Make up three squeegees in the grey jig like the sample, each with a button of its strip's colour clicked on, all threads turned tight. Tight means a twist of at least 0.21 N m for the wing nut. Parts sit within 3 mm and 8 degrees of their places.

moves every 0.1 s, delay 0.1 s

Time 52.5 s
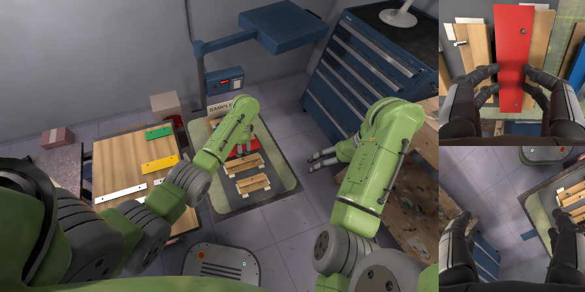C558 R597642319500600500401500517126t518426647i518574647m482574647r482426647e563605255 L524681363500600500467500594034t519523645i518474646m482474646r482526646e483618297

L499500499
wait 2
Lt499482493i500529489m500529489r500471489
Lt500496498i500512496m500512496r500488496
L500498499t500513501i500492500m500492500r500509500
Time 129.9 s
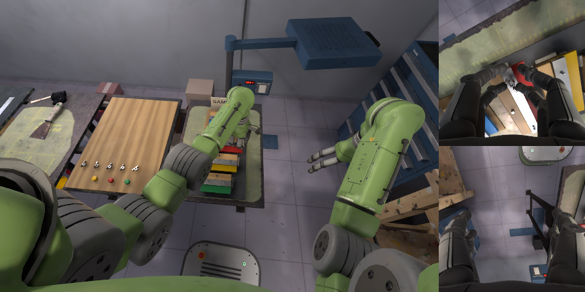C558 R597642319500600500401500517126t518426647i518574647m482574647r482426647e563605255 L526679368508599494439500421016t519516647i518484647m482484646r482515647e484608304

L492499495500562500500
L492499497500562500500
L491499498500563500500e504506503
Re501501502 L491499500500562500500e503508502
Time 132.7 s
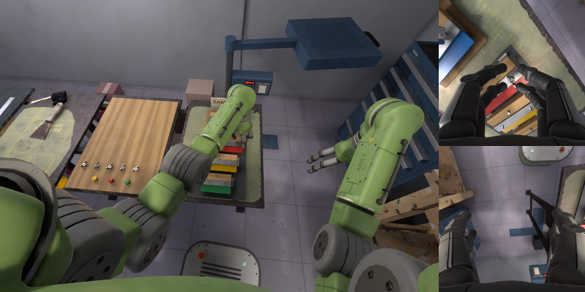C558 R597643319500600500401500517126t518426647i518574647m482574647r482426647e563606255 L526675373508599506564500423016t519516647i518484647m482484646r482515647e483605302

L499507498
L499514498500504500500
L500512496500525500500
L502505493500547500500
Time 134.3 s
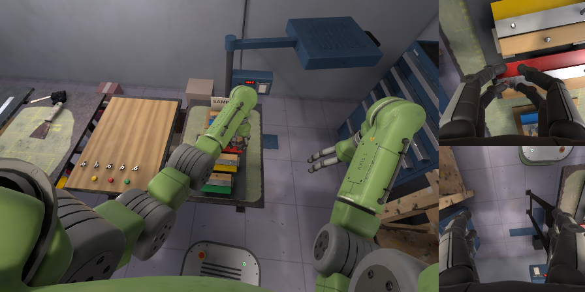C558 R597642319500600500401500517126t518426647i518574647m482574647r482426647e563605255 L521679366496599491409500541016t519516647i518484647m482484647r482516646e485610305

L494499505500563500500
L495499505500554500500
L499497500500513500500
L502495495500468500500r500497499
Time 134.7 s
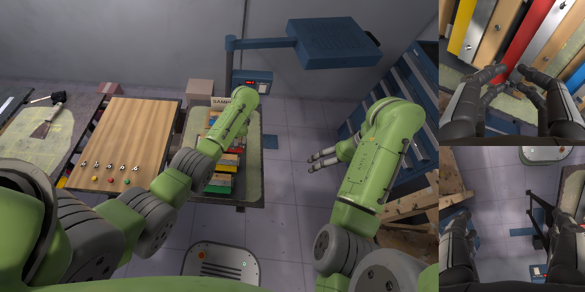C558 R597642319500600500401500517126t518426647i518574647m482574647r482426647e563605255 L519679369490599496465501594016t519516647i518484647m482484647r482516647e486613304

L504493493501443500500
L505493494500437500500r500499500
L506494495500437500500r500501500
L507494497500437500500e498492502
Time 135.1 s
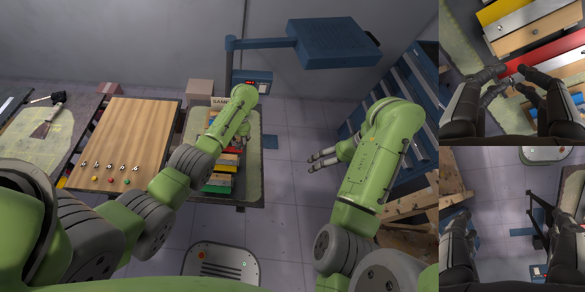C558 R597642319500600500401500517126t518426647i518574647m482574647r482426647e563605255 L521676366496599491409500542016t519516647i518484647m482485647r482514646e485610305

L507495498500437500500e498496501
L507495501500437500500
L507497502500437499500
L506499503500438499500
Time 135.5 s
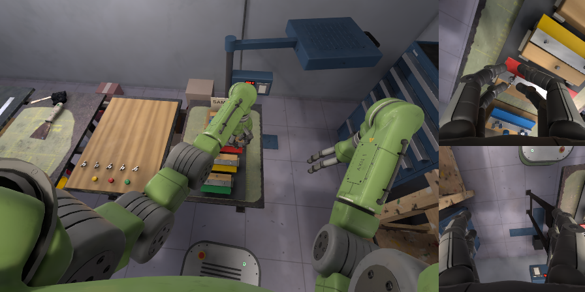C558 R597643319500600500401500517126t518426647i518574647m482574647r482426647e563605255 L525675366504599491411500454016t519516647i518484647m482485647r482515646e485608305

L504499505500438500500
L503499507500438500500
L501499507500437500500
L499500507500437500500
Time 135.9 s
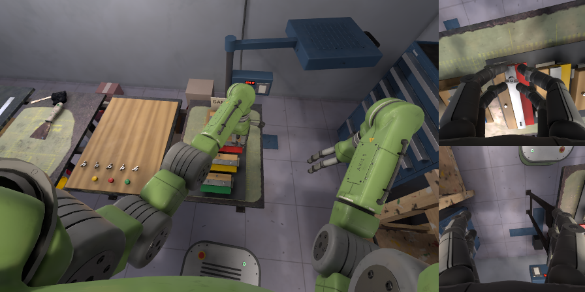C558 R597643319500600500401500517126t518426647i518574647m482574647r482426647e563605255 L527675369510599498479500402016t519516647i518484647m482485647r482515646e484606303

L498499507501437500500e499500497
L497499507501442500500
L497499504500463499500
L498499501500485499500
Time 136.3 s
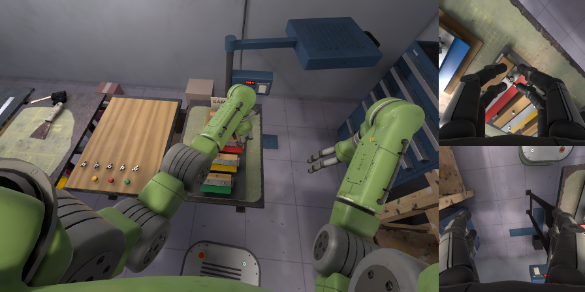C558 R597643319500600500401500517126t518426647i518574647m482574647r482426647e563605255 L526675373508599506560500420016t519516647i518484647m482485647r482515646e483605302

hold
hold
L499507499
L500514498500505500500
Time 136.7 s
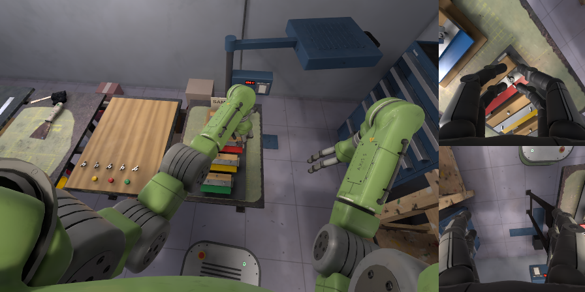C558 R597643319500600500401500517126t518426647i518574647m482574647r482426647e563605255 L526675373508599506564500423016t519516647i518484647m482485647r482515646e483604302

L501512496500525500500
L502504494501548500500
L501500491501560500500
L499499490500562500500
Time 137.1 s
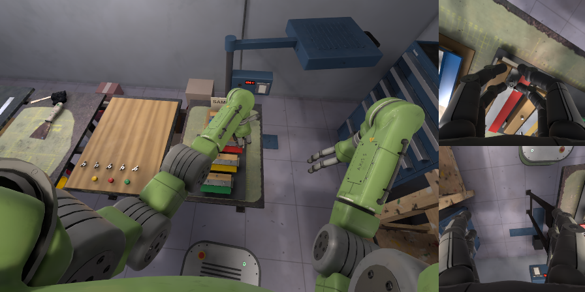C558 R597643319500600500401500517126t518426647i518574647m482574647r482426647e563605254 L527679371510599503524500403016t519516647i518484647m482485647r482516646e483606302

L498499491500562500500
L496499492500563500500
L494500492500563500500r500499500
L493499493500563500500e503503506
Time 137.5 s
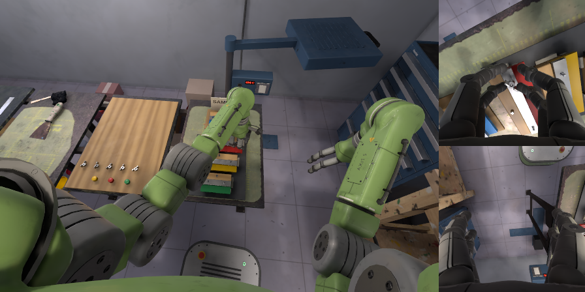C558 R597643319500600500401500517126t518426647i518574647m482574647r482426647e563605255 L526679368508599494440500420016t519516647i518484647m482484647r482516646e484607304

Re501500501 L492499495499563500500e504505505
L491499497499563500500
L491499499500562500500
L491499500500562500500
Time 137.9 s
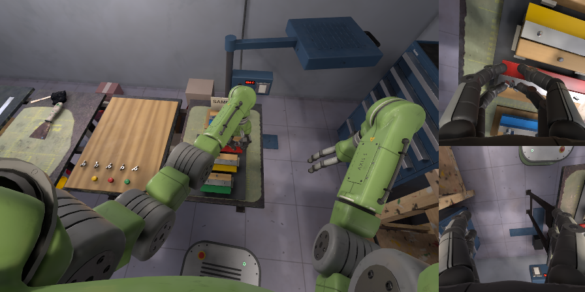C558 R597642319500600500401500517126t518426647i518574647m482574647r482426647e563605255 L523679366500599489400500498016t519516647i518484647m482484647r482516647e485609305

L492499502500562500500r500498500
L492500503500563500500
L493499505500563500500
L495499505500554500500m500501499
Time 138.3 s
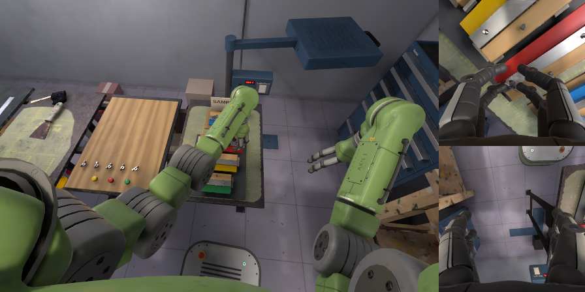C558 R597642319500600500401500517126t518426647i518574647m482574647r482426647e563605254 L519679367492599493436500577016t519516647i518484647m482484647r482516647e486611305

L499497500500513500500
L502495495501468500500r500498499
L504493493501443500500r500497499
L505493493500437500500r500499499
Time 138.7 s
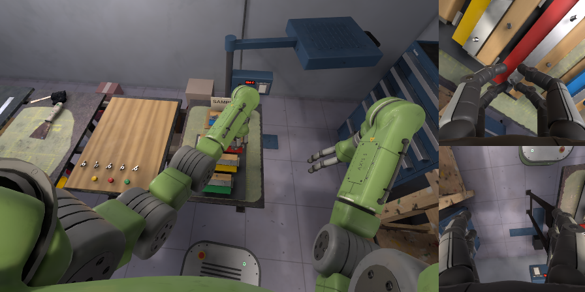C558 R597642319500600500401500517126t518426647i518574647m482574647r482426647e563605254 L520678367492599494436500577016t519516647i518484647m482485646r482515647e486612305

L506493495500437500500m500499501r500501500
L507494497500437500500e498493502
L507495499500438499500e497497501
L507496501500437499500
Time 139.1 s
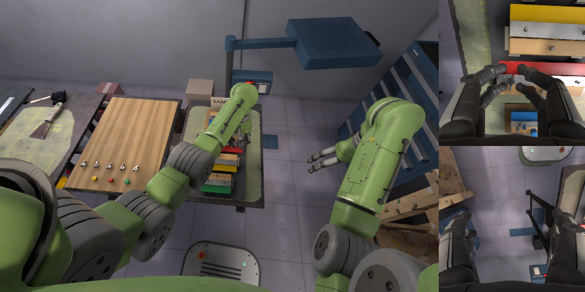C558 R597642319500600500401500517126t518426647i518574647m482574647r482426647e563605255 L523676366500599490400500498016t519516647i518484647m482484647r482515646e485608305

L507497502500437500500
L506499503500438500500
L505499505500438500500
L503500507500437499500
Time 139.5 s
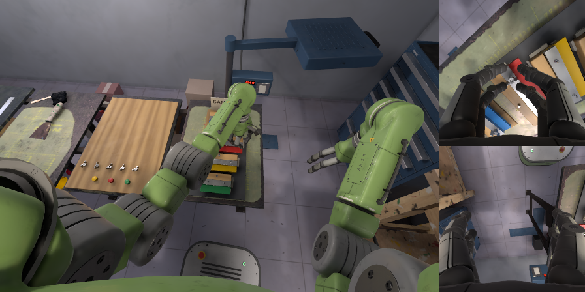C558 R597643319500600500401500517126t518426647i518574647m482574647r482426647e563605255 L526675367508599494439500421016t519516647i518484647m482484647r482515646e484606304

L501499508500437499500
L499499507500438500500
L497499507500438500500
L496499506501441500500e500499497
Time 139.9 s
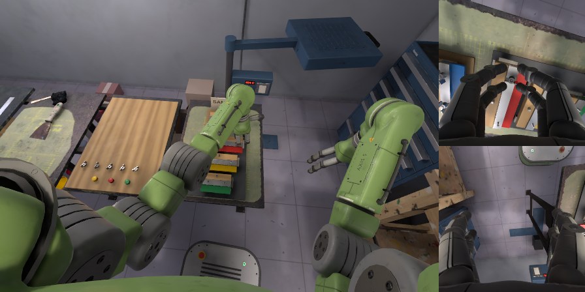C558 R597643319500600500401500517126t518426647i518574647m482574647r482426647e563605255 L527675371510599502524500403016t519516647i518484647m482484647r482515646e483605303

L497500503501462500500e501501498
hold
L499499500500498500500
L499499499
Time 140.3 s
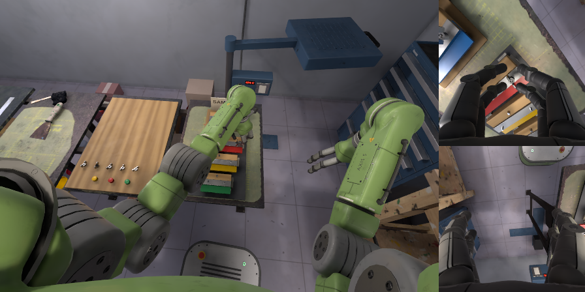C558 R597643319500600500401500517126t518426647i518574647m482574647r482426647e563605255 L526676373508599507564500423016t519516647i518484647m482484647r482515646e483604302

hold
L499500499
L499507499
L499513499500504500500
L501511496500525500500
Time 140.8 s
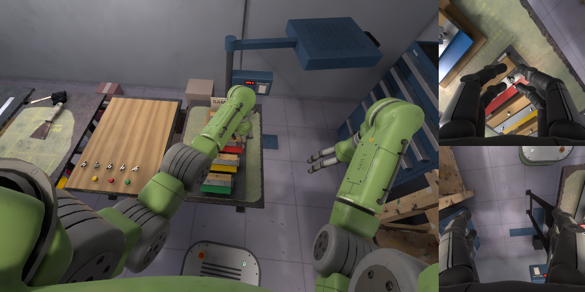C558 R597643319500600500401500517126t518426647i518574647m482574647r482426647e563605255 L526677373508599506564500423016t519516647i518484647m482484647r482515646e483604302

L502504493500547500500
L501501491500559500500
L500500491500563499500
L498499491500563499500
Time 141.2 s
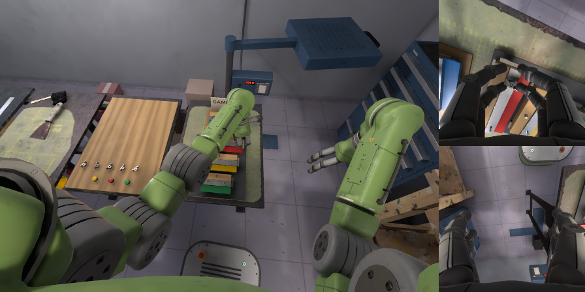C558 R597643319500600500401500517126t518426647i518574647m482574647r482426647e563605254 L527680371510600501514500401016t519516647i518484647m482484647r482516646e483606303

L496499491500563500500e502504505
L494499492500563500500m500501499e503504505
Re501500502 L493499493500563500500e503504505
L492499495500563500500r500499500e503502505
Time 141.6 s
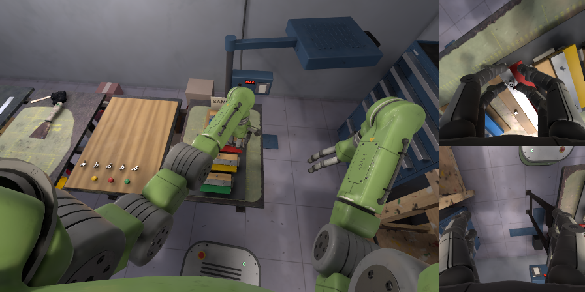C558 R597642319500600500401500517126t518426647i518574647m482574647r482426647e563605255 L526679367507599493431500428016t519516647i518484647m482484647r482516647e484607304

Re500500501 L492499497500563500500m500502500e504503504
L491499498500563500500
L491499500500563500500r500498500
L492499502500562500500
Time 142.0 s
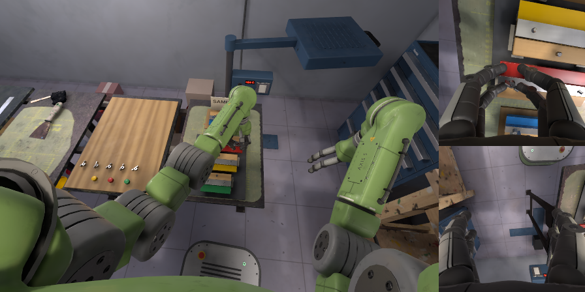C558 R597642319500600500401500517126t518426647i518574647m482574647r482426647e563605255 L522679366499599490400500509016t519516647i518484647m482484647r482517647e485609305

L492500504500562500500r500497499
L493500505500562500500
L495499505500554500500m500501499
L499497500500513500500
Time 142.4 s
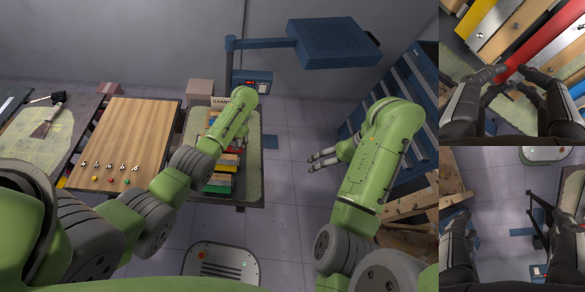C558 R597642319500600500401500517126t518426647i518574647m482574647r482426647e563605255 L519679368492599494445500583016t519516647i518484647m482484647r482516647e486612305

L502495495500468500500r500497499
L504493493500443500500
L505493493500438500500m500499500r500499499
L506493495500437500500r500501500e499492502
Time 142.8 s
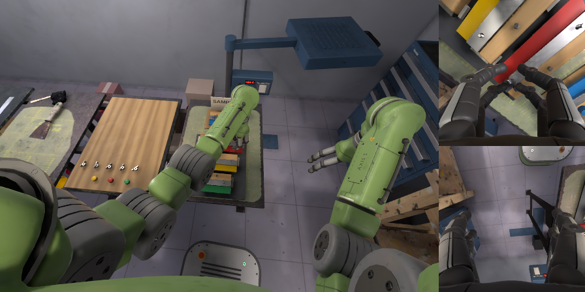C558 R597642319500600500401500517126t518426647i518574647m482574647r482426647e563605255 L520678367493599492428500569016t519516647i518484647m482485646r482514646e486610305

L507494497500437500500m500499501e498494502
L508495499500437500500r500502501
L507496500500437500500
L506498502500437500500
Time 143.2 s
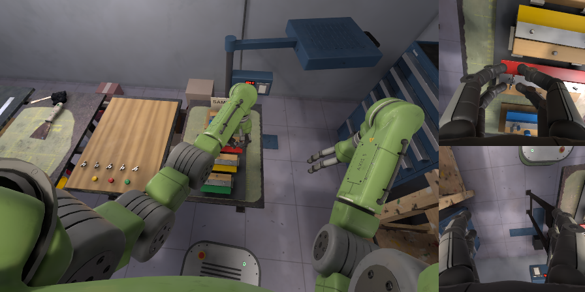C558 R597643319500600500401500517126t518426647i518574647m482574647r482426647e563605255 L524676366501599490401500487016t519516647i518484647m482484647r482515646e485608305

L506498504500438500500
L505499506500438500500
L503499507500438499500
L501499507500437499500e497500496
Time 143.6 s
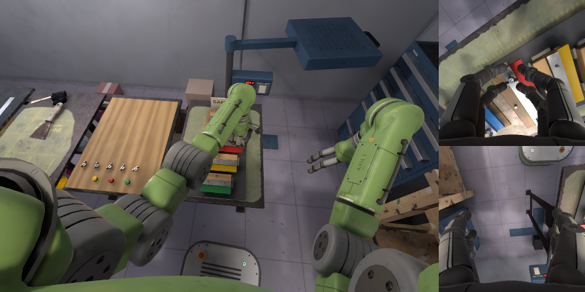C558 R597643319500600500401500517126t518426647i518574647m482574647r482426647e563605255 L527676368508599494449499414016t519516647i518484647m482484647r482516647e484605304

L499499507500437500500
L498499507501437500500
L497499506501442500500
L497500503500463500500
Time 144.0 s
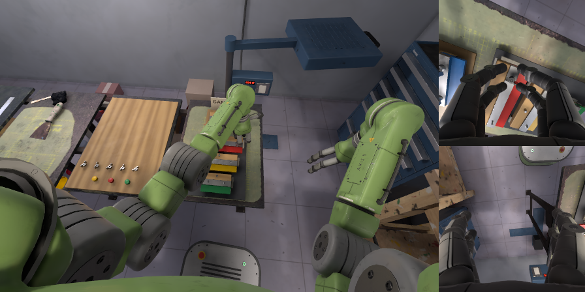C558 R597643319500600500401500517126t518426647i518574647m482574647r482426647e563605255 L527675372510599503536500407016t519516647i518484647m482484647r482516647e483604302

L498499501500485500500
hold
L499499499
L499500499
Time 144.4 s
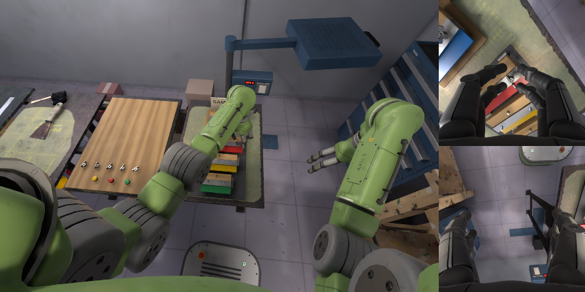C558 R597643319500600500401500517126t518426647i518574647m482574647r482426647e563605255 L526676373508599506564500424016t519516647i518484647m482484647r482516647e483603302

L499507499
L499514499500505500500
L501511496500525500500
L502504493500547500500
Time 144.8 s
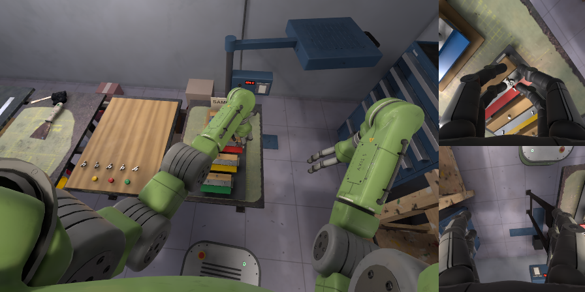C558 R597643319500600500401500517126t518426647i518574647m482574647r482426647e563605255 L526679373508600506560500420016t519516647i518484647m482484647r482516647e484604302

L502500491500560499500
L500499491500563499500
L498499491500563500500e501505505
L496499491500562500500r500499500
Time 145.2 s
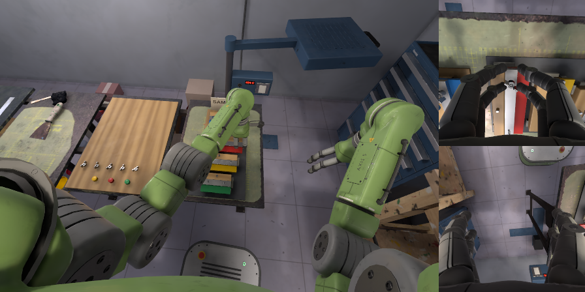C558 R597643319500600500401500517126t518426647i518574647m482574647r482426647e563605255 L527680369510599498480500402016t519516647i518484647m482484647r482516647e484606303

L494500492500562500500m500501499
L493499494500563500500
L492499495500563500500
L491499496500562500500r500498499
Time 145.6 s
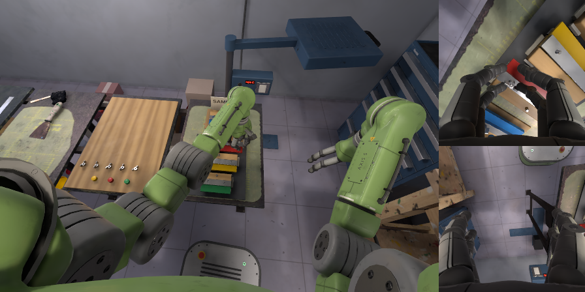C558 R597642319500600500401500517126t518426647i518574647m482574647r482426647e563605255 L525679366504599491411500455016t519516647i518484647m482484647r482516647e484607305

L491499498500562500500
L491499500500563500500
L492499502500563500500m500502500
L493499504500563500500
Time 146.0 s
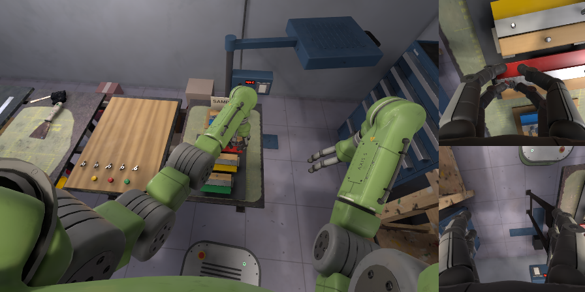C558 R597642319500600500401500517126t518426647i518574647m482574647r482426647e563605255 L521679366496599491409500541016t519516647i518484647m482484646r482516647e485609305

L494499505500563500500
L495499505500554500500r500497499
L498497500500513500500
L502495495500468500500
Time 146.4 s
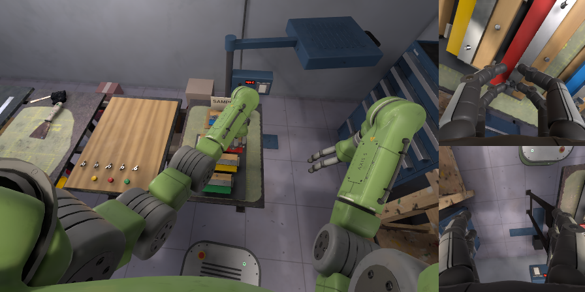C558 R597642319500600500401500517126t518426647i518574647m482574647r482426647e563605255 L519679369491599496464501593016t519516647i518484647m482485647r482516647e486612304

L504493493500443500500r500497499e500492503
L505493493500438500500m500499500r500499500e499493503
L506494495500437500500r500501500
L507494497500437500500
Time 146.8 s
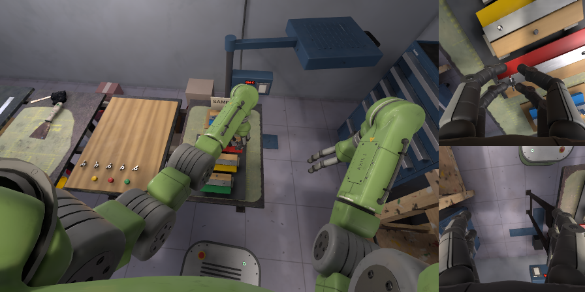C558 R597643319500600500401500517126t518426647i518574647m482574647r482426647e563605255 L521677366496599491409500542016t519516647i518484647m482485647r482514646e485610305

L507495499500437500500
L507495500500438500500
L507497502500437500500r500501501
L506498504500437500500
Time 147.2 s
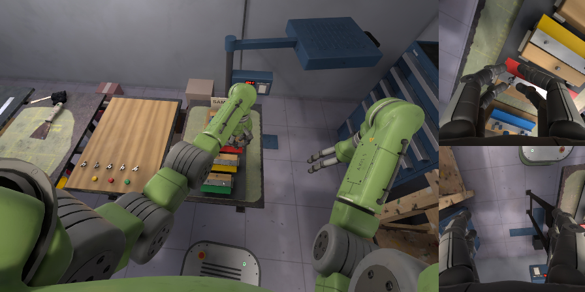C558 R597643319500600500401500517126t518426647i518574647m482574647r482426647e563605255 L525675366504599491411500455016t519516647i518484647m482484647r482515646e485607305

L504500505500438499500
L503500507500438499500e497500497
L501499507500438500500e498501497
L499499508500438500500
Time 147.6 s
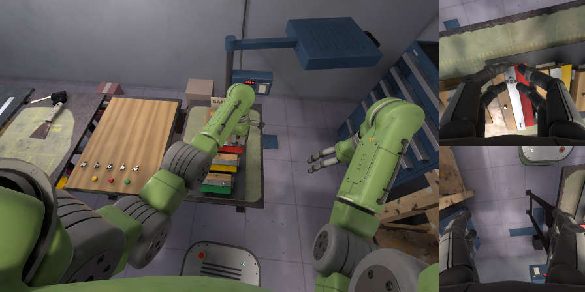C558 R597643319500600500401500517126t518426647i518574647m482574647r482426647e563605255 L527676369510599498480500402016t519516647i518484647m482484647r482516647e483605303

L498499507501438500500
L497499506500441500500
L497499503500462500500
L498498501501485500500
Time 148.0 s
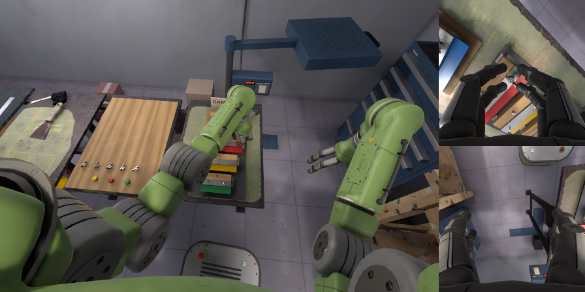C558 R597643319500600500401500517126t518426647i518574647m482574647r482426647e563606255 L526676373508599506560500420016t519516647i518484647m482484647r482516647e483604302

L499500499
hold
L499501499
L499507499
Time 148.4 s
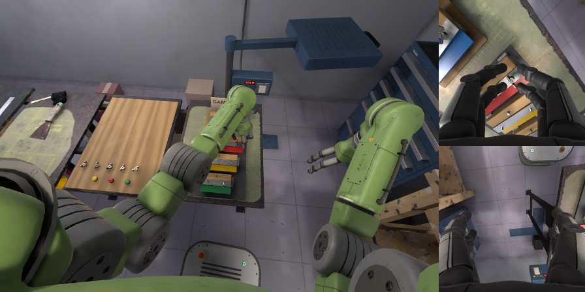C558 R597643319500600500401500517126t518426647i518574647m482574647r482426647e563606255 L526676373508599507564500423016t519516647i518484647m482484647r482516647e483604302

L499513499500504500500
L501511496500525500500
L502504494500548499500
L502500491500560499500
